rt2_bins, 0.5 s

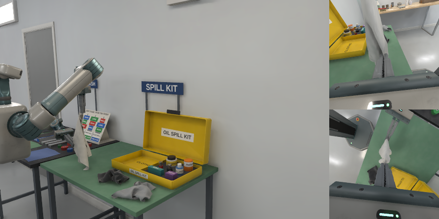R 509 -18 404, -1 0 -100, 96 28 -1, 2. L 483 84 162, -1 -91 -42, -100 1 1, 3. Base. Camera -453 -1617 697, 73 66 -16, 67 -74 -1

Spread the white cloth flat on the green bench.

0 107 114 128 131 142 154 255 115 157 163 183 138 118 248 128 128 128
